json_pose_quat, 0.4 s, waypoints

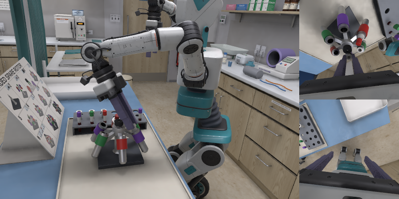R 299 58 281, 0 0 -100, 0 -100 0, 128. L 220 600 137, -51 -1 -86, 0 -100 0, 22. Base. Camera 13 1221 486, 22 -90 -37, -96 -26 6
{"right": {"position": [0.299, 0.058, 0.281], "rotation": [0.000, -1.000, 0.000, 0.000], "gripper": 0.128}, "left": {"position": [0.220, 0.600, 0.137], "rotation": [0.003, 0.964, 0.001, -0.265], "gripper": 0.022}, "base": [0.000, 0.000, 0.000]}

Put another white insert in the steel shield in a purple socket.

{"right": {"position": [0.299, 0.057, 0.281]}, "left": {"position": [0.214, 0.600, 0.125], "rotation": [0.002, 0.964, 0.002, -0.264], "gripper": 0.000}}
